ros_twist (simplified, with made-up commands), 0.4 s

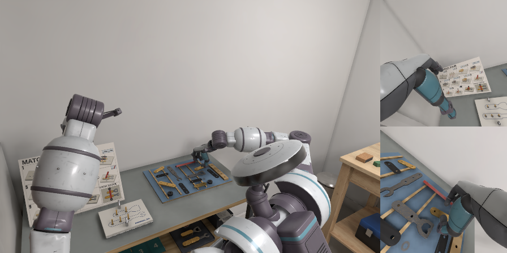R 742 -322 37, 3 0 -100, 99 -10 3, 18, tips 24 32 133, 25 85 135, 9 54 93. L 660 397 449, 24 -8 -97, -97 -4 -24, 119, tips 22 14 152, 30 -130 154, 6 -130 154. Base. Camera -163 690 884, 64 -65 -40, -70 -71 3

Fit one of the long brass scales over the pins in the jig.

right_twist: {linear: {x: 0.000, y: 0.002, z: -0.025}, angular: {x: 0.00, y: 0.01, z: 0.00}}
right_gripper: {position: 0.018}
right_thumb: {thumb_x: 0.000, thumb_y: 0.000, thumb_z: 0.000}
right_index: {index_x: 0.000, index_y: 0.000, index_z: 0.000}
right_middle: {middle_x: 0.000, middle_y: 0.000, middle_z: 0.000}
left_twist: {linear: {x: 0.000, y: 0.000, z: 0.000}, angular: {x: 0.00, y: 0.00, z: 0.00}}
left_gripper: {position: 0.119}
left_thumb: {thumb_x: 0.000, thumb_y: 0.000, thumb_z: 0.000}
left_index: {index_x: 0.000, index_y: 0.000, index_z: 0.000}
left_middle: {middle_x: 0.000, middle_y: 0.000, middle_z: 0.000}
cmd_vel: {linear: {x: 0.000, y: 0.000}, angular: {z: 0.000}}
